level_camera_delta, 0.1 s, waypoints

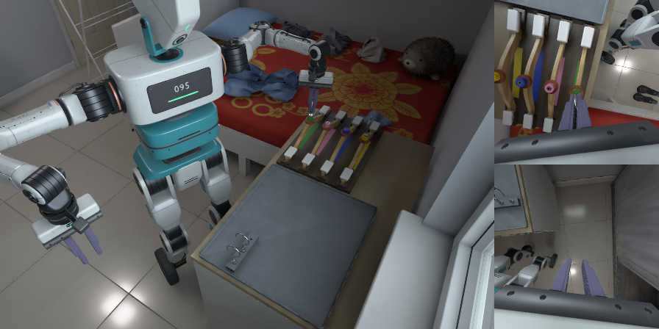R -404 744 442, 0 100 0, -73 0 -68, 26. L 256 834 1169, 0 100 0, -98 0 21, 4. Base. Camera 1772, -1 70 71, 100 2 0

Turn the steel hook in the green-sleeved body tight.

R499500500500499500500 L500499500500530500496 B500500500
